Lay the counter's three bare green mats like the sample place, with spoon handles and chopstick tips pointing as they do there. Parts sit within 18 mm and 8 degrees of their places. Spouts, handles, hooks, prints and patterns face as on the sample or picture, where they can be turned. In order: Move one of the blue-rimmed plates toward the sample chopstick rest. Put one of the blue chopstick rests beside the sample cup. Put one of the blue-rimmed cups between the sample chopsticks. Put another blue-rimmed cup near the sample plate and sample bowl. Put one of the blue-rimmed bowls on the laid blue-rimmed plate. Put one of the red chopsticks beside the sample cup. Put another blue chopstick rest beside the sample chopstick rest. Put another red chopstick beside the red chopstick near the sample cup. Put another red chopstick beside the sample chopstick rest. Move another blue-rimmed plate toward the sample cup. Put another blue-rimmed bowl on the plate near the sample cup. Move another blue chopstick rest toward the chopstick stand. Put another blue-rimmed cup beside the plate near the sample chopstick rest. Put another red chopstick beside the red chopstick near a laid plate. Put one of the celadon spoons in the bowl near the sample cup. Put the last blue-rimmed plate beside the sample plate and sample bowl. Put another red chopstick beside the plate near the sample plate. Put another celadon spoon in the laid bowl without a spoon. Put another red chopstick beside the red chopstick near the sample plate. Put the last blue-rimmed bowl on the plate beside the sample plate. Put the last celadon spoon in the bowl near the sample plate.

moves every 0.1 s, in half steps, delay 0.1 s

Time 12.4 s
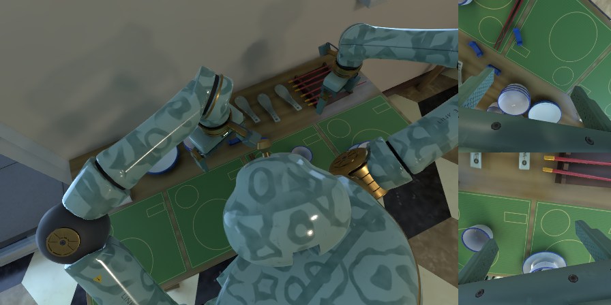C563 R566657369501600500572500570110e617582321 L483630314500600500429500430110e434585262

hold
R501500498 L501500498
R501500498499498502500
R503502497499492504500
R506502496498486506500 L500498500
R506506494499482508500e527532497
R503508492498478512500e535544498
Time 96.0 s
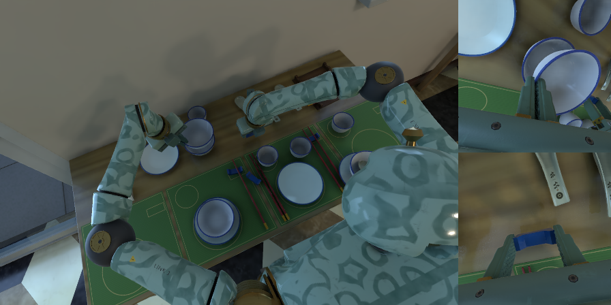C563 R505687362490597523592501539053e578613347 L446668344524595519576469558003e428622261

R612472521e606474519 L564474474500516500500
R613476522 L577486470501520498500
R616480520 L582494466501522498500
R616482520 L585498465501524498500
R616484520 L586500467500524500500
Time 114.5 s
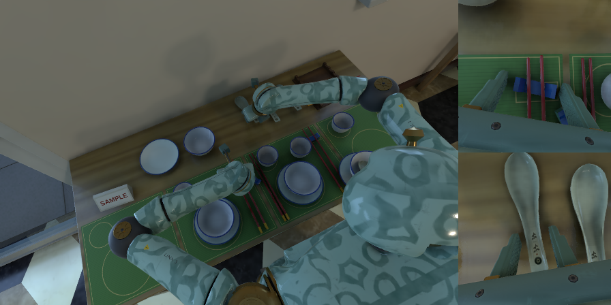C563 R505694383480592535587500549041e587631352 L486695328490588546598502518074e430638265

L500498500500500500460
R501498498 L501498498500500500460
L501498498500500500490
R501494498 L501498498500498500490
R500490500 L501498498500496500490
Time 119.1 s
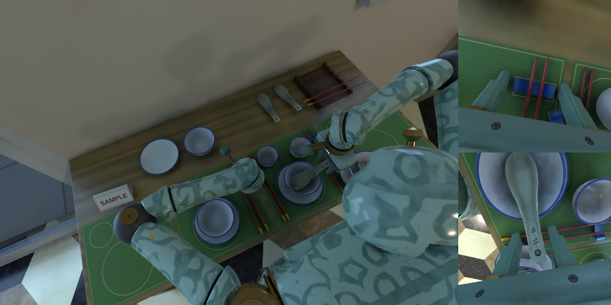C563 R557673321502600499461501592038e621614353 L486693327479588542592503540070e433634272

R508448524500524500500 L490468499504496495500
R512458532500532500500 L480464497507492492500
R512476536500538500500 L472464496508488488500
R514490539501540498500 L463466495509484486500
R514496539503540499500 L459472496510482484500
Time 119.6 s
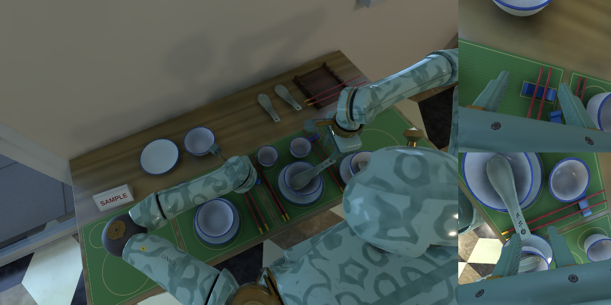C563 R560663328502600499486502599038e628606350 L481685327483588545589494546070e430631266

R514500539502540501500 L457474495512482483500
R514502539502540501500 L455476495512482483500
R514504539500540500500 L455476495512482483500
R514506537500540500500 L455476496512482483500
R514508537502540501500 L457478495512482483500
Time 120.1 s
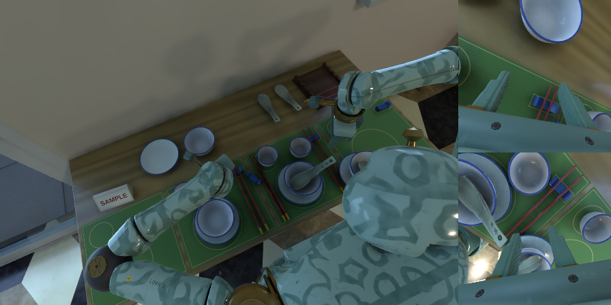C563 R563664339502600498522501598038e634606348 L470678325488585552578476558070e423633250

R514508539503540499500 L455478495512480483500
R514508539501540498500 L455478495511480483500
R514508539500540500500 L455480496511482483500
R514508539502538501500 L456484497512482483500
R514508539502538501500 L457486495512482483500
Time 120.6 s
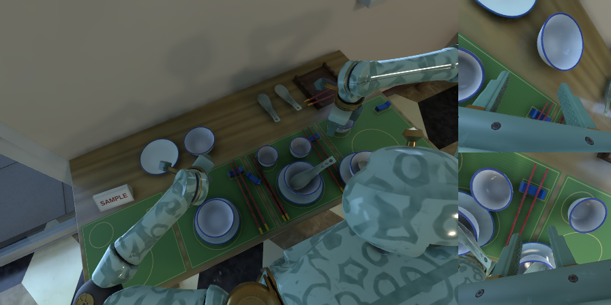C563 R567666349502600498555500583038e638607347 L458673324491580559562458566070e421634234

R514508537502540501500 L455488495512482483500
R514508537502540501500 L455492495512482483500
R514508539502540501500 L455494495513482481500
R514508539500540500500 L455494495513480481500
R514508539500540500500 L456494497512480483500
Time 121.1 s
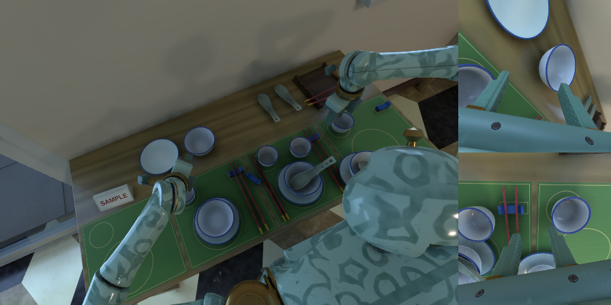C563 R570669360501600499581500558038e640608346 L446671323493574567542441569070e421634220

R514508539501538498500 L456496497512482483500
R514510539503538499500 L457500495512482483500
R514508539502540501500 L455504495511482483500
R514508537502540501500 L455512495511482483500
R514508537502540501500 L457518495512482483500
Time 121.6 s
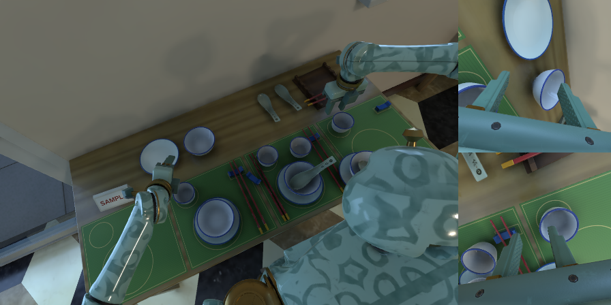C563 R574671370501600499597499526038e641609346 L435672321492568573520429568070e423633211

R512510538500540500500 L457524495512482483500
R514510539500540500500 L455528495512482483500
R514510539502538501500 L459528496512482485500
R514508539503538499500 L463524495509484486500
R514508539503540499500 L472516496506488489500
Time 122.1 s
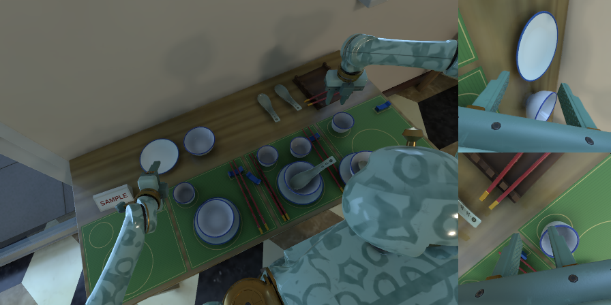C563 R577674381501600499599499490038e640609346 L423679320489560579499421561070e424632206

R514510539502540501500 L482510498505492493500
R516510538502540501500 L490504499503496497500
R514508537500540500500
R514508539500540500500 L501500498
R514510539502540501500
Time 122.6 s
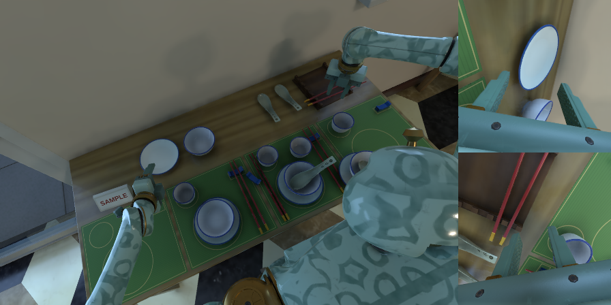C563 R580677391501600499589498455038e637610348 L420681320487559580493419558070e424632205

R514508539502540501500
R514508539502538501500
R514510539502540501500
R514510539503540499500
R514508539503538499500e484516509
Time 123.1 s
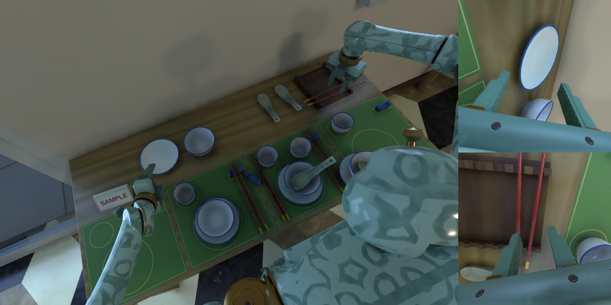C563 R584680402501600500567499426038e634611350 L420681320487559580493419558070e424632205

R513508534500536500500e486524510
R513508530500532500500e485514507
R507504522502522501500e488504504
R504502512502512501500
hold
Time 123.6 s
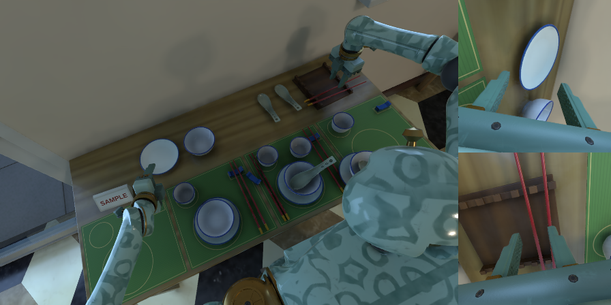C563 R586682409501600500545499411038e629615352 L420681320487559580493419558070e424632205

hold
hold
hold
R501508498500500500480 L500506500500500500460
R501516498 L501516498500500500460
R500530500501498498500 L499526497500500500460
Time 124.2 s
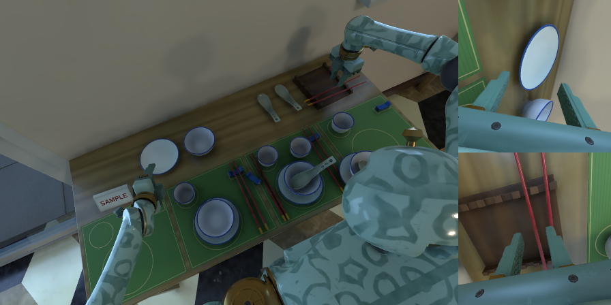C563 R586683410501600500544500410018e629615352 L420681320487559580493419558070e424632205

R500536500 L498532499501498498477
R501536498 L497536508
R501528498 L496538518
R500520500 L496532530
R500512500 L494524536e492516540
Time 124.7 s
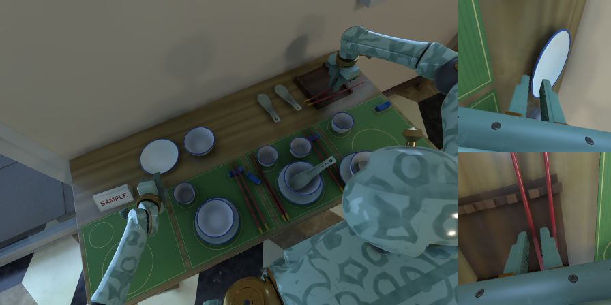C563 R587691409502600500545499411018e628619353 L419690321487559580492419558017e424635208

L495510532
L496500522
hold
L499500504
hold
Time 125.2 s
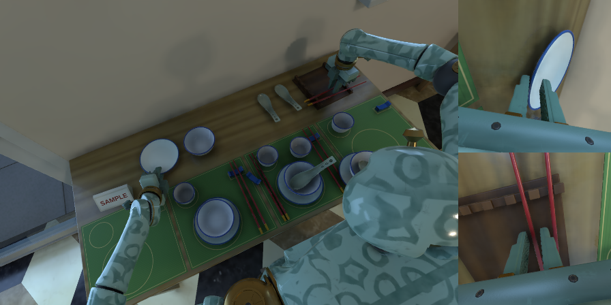C563 R586693409502600500545500411018e628620353 L418693328487559580492419558017e422638215

hold
hold
R500498500500500500482 L502500501502500501483
hold
hold
hold
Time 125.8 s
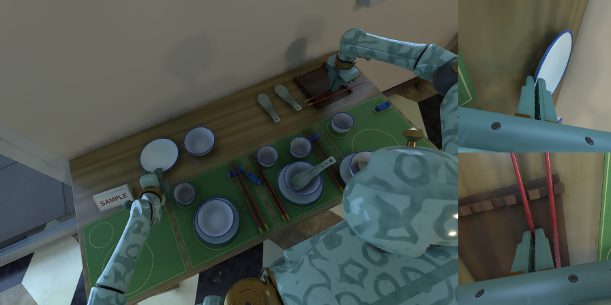C563 R586693410502600500545499411005e628620353 L418693328487557581492418557003e422638215

hold
R501498498 L501498498
R501492498 L501488498
R501482498 L505466498496502499500
R503474499500498500500 L513442498496504501500
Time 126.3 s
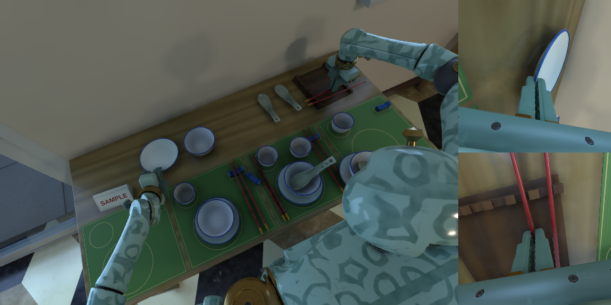C563 R587692409502600500545499411005e628620353 L418691328487557581492418557003e422638215

R508468494502492501500 L529416502497508501500
R515466486502488501500 L546406502500512500500
R523468478500482500500 L571416504502518501500
R528470474500476500500 L592438505502522501500
R533474474500472500500 L612464508500528500500
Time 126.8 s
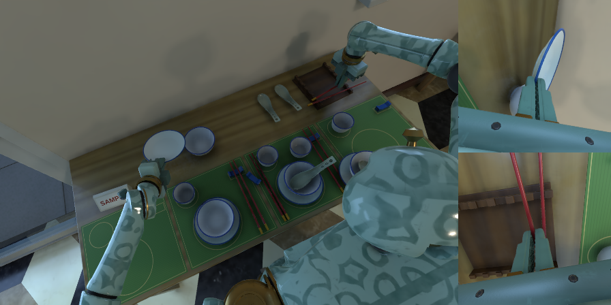C563 R590684407502600501554500416005e633616351 L430671329495559580498420559002e422634213

R535478472500472500500 L622478510500530500500
R536480470500472500500 L624490508500530500500e494502540
R536484470500470500500 L625494507499532497500e495502549
R536488470501470498500 L625494507500532500500e496504558
R535492472499472497500 L623496508498532499500
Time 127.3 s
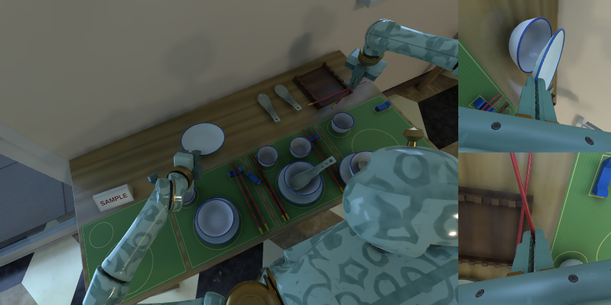C563 R599679400501600502574501433005e646615345 L461667333518561578514420559002e421634223

R534494472498472499500 L622494510500530500500
R534496470500470500500 L623496508501530498500
R536500470500470500500 L625496507501530498500e514508586
R536502470500472500500 L623496506498532499500e519504590
R536506470500472500500 L623496508498532499500e528504595
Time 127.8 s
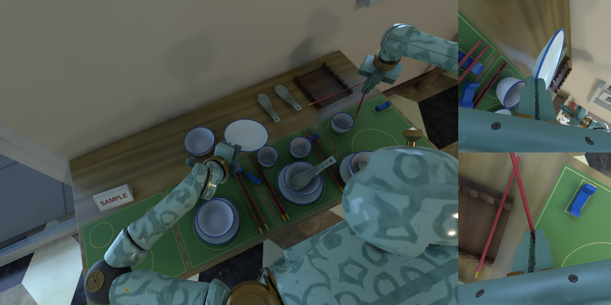C563 R608678393501600503589500455005e657618339 L494667336538561569530421554002e422637243

R536508470501472498500 L623498508498530499500e535506598
R534508472501472498500 L621498507501530498500e543506594
R534510472500470500500 L621498507501530498500e550506592
R536510470500470500500 L621498507500530500500e559504591
R536510470500472500500 L621498507498530499500e566502589
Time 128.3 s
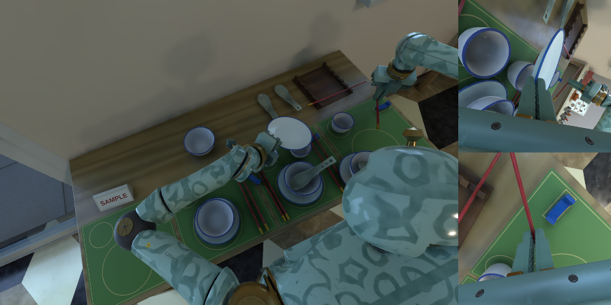C563 R618681385500600503598500480005e666622331 L526667339555563555544422545002e432638269

R536510470500472500500 L621498507499530497500e572502583
R534512472500472500500 L618498508501530498500e579502577
R534510470503470499500 L620498509501530498500e585500571
R536510470503470499500 L618498508500530500500
R536510470500472500500 L618500508499528497500
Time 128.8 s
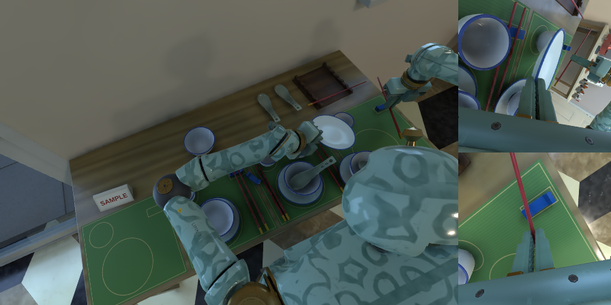C563 R627683378500600504600500506005e674627322 L558668342568564536555423533002e451638291

R534512472500472500500 L617502510499528497500
R534512472500470500500 L617508510499528497500
R535512472501472498500 L611516510501528498500
R531510473501476498500 L599534508501524498500
R525508477500480500500 L582548508501520498500
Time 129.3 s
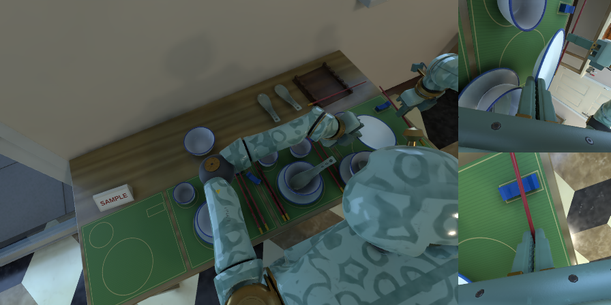C563 R636687371499600504595500532005e680632312 L588671344575564516562423518002e479640304

R516506485500484500500 L555546507501512498500
R512504491500490500500 L532536505501506498500
R504500495 L511518504
L502506501
hold
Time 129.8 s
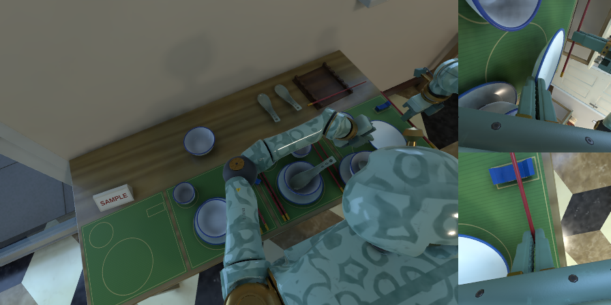C563 R640688368498600504591500541005e682635306 L599680346576564509563423513002e493646306

hold
R501516498 L498510499498502499500
R501534498 L499524497
R501536498 L501536498
R501524498 L501538498
